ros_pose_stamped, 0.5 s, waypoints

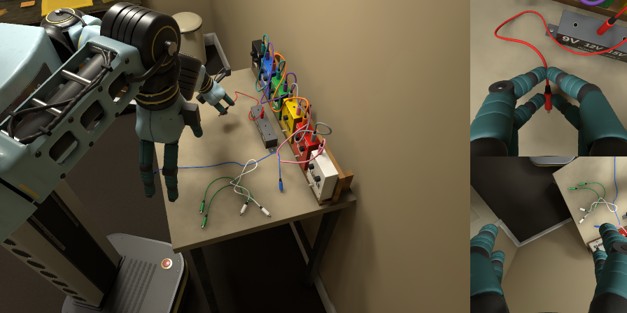R 411 -32 445, 0 0 -100, 0 100 0, 112, tips 19 -66 131, 19 66 131, -19 66 131, -19 -66 131. L 347 481 78, 36 34 -87, 70 -72 1, 0, tips 19 4 132, 19 -8 133, -19 -11 131, -19 10 131. Base. Camera 604 -349 888, -17 60 -78, 97 23 -4
right_pose: {position: {x: 0.4106, y: -0.0316, z: 0.4454}, orientation: {x: 0.000, y: -1.000, z: 0.000, w: 0.001}}
right_gripper: {position: 0.1117}
right_thumb: {thumb_x: 0.0186, thumb_y: -0.0659, thumb_z: 0.1312}
right_index: {index_x: 0.0186, index_y: 0.0657, index_z: 0.1312}
right_middle: {middle_x: -0.0186, middle_y: 0.0657, middle_z: 0.1312}
right_ring: {ring_x: -0.0186, ring_y: -0.0657, ring_z: 0.1312}
left_pose: {position: {x: 0.3467, y: 0.4808, z: 0.0776}, orientation: {x: -0.896, y: -0.364, z: -0.238, w: 0.092}}
left_gripper: {position: 0.0000}
left_thumb: {thumb_x: 0.0187, thumb_y: 0.0038, thumb_z: 0.1323}
left_index: {index_x: 0.0186, index_y: -0.0084, index_z: 0.1326}
left_middle: {middle_x: -0.0186, middle_y: -0.0113, middle_z: 0.1312}
left_ring: {ring_x: -0.0186, ring_y: 0.0103, ring_z: 0.1310}
base: {forward: 0.0000, left: 0.0000, turn_left: 0.000}

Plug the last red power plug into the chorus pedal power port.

right_pose: {position: {x: 0.4108, y: -0.0315, z: 0.4450}, orientation: {x: 0.000, y: -1.000, z: 0.000, w: 0.001}}
left_pose: {position: {x: 0.3617, y: 0.5039, z: 0.0739}, orientation: {x: -0.878, y: -0.224, z: -0.411, w: 0.102}}
left_thumb: {thumb_x: 0.0186, thumb_y: -0.0028, thumb_z: 0.1295}
left_index: {index_x: 0.0186, index_y: 0.0011, index_z: 0.1286}
left_middle: {middle_x: -0.0186, middle_y: -0.0042, middle_z: 0.1286}
left_ring: {ring_x: -0.0186, ring_y: 0.0043, ring_z: 0.1289}
base: {forward: 0.0000, left: -0.0001, turn_left: 0.000}
